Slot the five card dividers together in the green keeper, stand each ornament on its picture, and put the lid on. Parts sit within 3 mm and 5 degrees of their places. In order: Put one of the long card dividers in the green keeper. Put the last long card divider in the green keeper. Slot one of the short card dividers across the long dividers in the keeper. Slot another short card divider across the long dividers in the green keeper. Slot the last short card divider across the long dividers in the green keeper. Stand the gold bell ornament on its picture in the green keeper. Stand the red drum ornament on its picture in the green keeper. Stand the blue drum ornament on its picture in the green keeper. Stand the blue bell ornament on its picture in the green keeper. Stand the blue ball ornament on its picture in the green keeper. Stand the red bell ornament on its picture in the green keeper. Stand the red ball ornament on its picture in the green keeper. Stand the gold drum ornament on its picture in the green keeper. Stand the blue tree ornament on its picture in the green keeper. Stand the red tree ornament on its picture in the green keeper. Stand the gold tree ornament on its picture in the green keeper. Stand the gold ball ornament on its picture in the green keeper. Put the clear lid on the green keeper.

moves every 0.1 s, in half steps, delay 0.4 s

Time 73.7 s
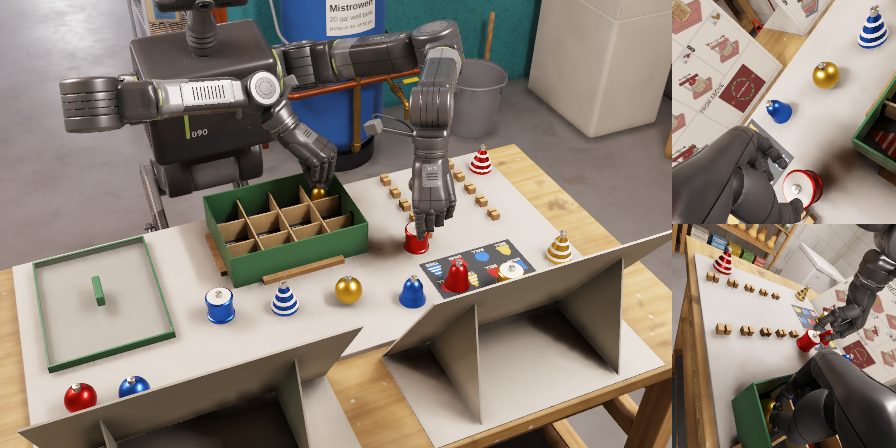C540 R495730561505600498592494461003t515532625i516556627m507545563r490543556l478542551e399669537 L541729527499596527496473596023t515479624i515427625m506456574r490460566l479461559e555683614

R494462498t500486499i499517498r500499504l501498505 Li500505500
R484450478499502497500t500484500i499518499m500499508r500498507l500499504 Lt500496500i499500500
R469448454497506495500t500491500i500511500l500499503 Li501504499
R452460427496508492500t500498500m500500506r500501503l500500502 Lt500493499i501509498m500500497r500500497l500500498
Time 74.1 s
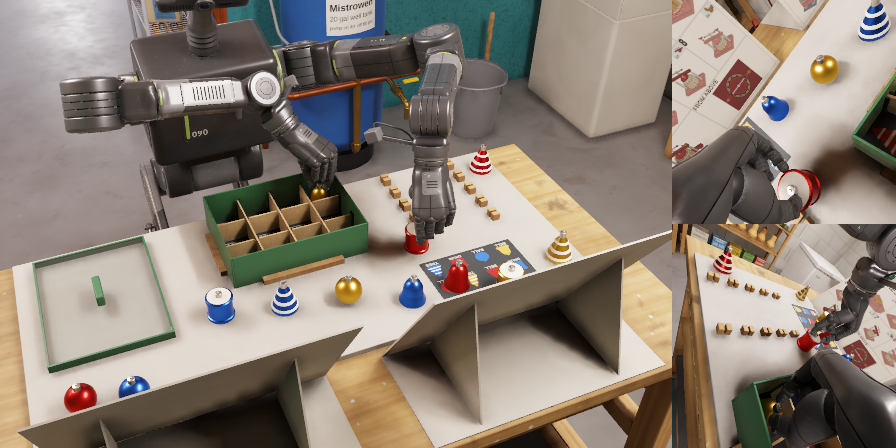C540 R494729561505600498592495461009t515528625i515560626m507544564r490543556l478541551e399668537 L541732527499596527496473596018t515477624i515432626m506456574r490460566l479461559e556684615

R441474411494508492500r500500502 L497496501t500492498i501510497
R435490403494510492500r500500502l501500502 L497482501t500490498i501510498m500500497r500500497l501500497
R435494403495510490500m499500501r500499503e410528487 L496462501500502500500m500500497r500500497
R437498403493510489500r500500502l500500502e414528493 L486432504500506500500m500500497l501499498
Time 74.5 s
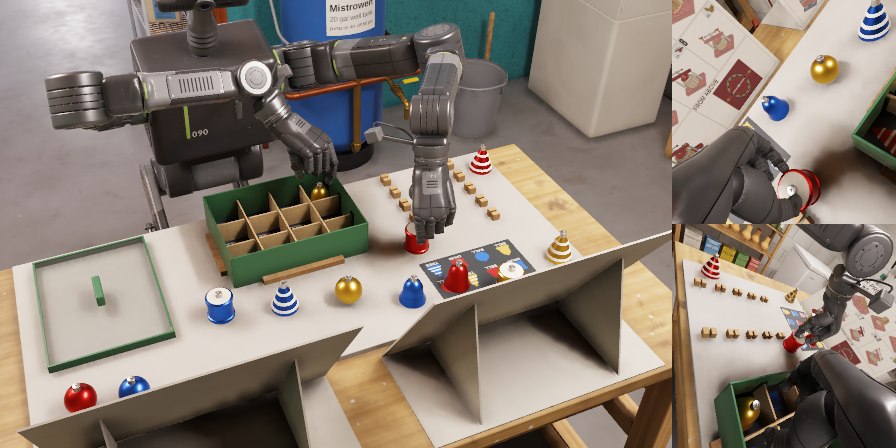C540 R491720556507600497591492459030t515515625i515577625m507543571r490541563l478540556e394666537 L541732527499596527496473596017t516476625i515433626m506456574r490460566l479461559e556684615

R435498403493510489500m500500501r500499501e415530497 L472414510500510500500m500500497r500500497l500500498
R433498402492512491500l500500501 L445408513500514500500
R435498403493512489500 L422422518500514500500m500500497r500499497l500500498e480460498
R437500399493512489500l501499501 L401442524500516500500
